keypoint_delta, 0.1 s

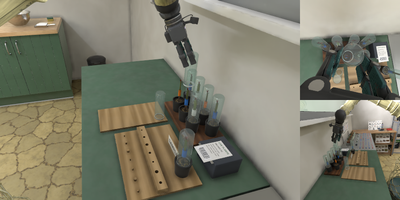R 155 318 782, 43 90 -3, -10 1 -99, 45. Base. Camera 644, 1 55 83, 100 -1 0

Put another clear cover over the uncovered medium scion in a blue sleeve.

R500518501499500495500499504 B500500500
